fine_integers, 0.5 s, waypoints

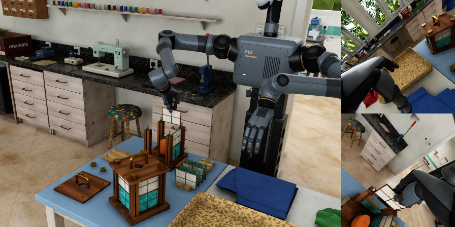R 361 -347 249, -7 15 -99, -99 -8 6, 0, tips 16 41 123, 24 55 124, 6 55 124, -14 42 56. L 540 123 282, 0 0 -100, -100 0 0, 96, tips 17 13 122, 29 -106 123, 6 -107 125, -18 -107 121. Base. Camera 1637 427 824, -79 -48 -37, -53 85 3
36058,-34746,24888,-22550,20824,2386,0,1590,4147,12295,2423,5521,12442,560,5472,12379,-1351,4225,5623,53957,12253,28167,22179,-22181,-14,9600,1686,1264,12196,2906,-10597,12349,560,-10688,12459,-1799,-10703,12099,0,0,0

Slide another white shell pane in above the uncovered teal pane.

35975,-34770,23906,-22550,20819,2380,0,2312,7833,10162,2224,3439,11445,560,3763,11406,-1333,4190,5693,53949,12257,28169,22179,-22181,-13,9600,1683,1260,12197,2905,-10594,12350,560,-10686,12460,-1800,-10705,12098,0,-1,0
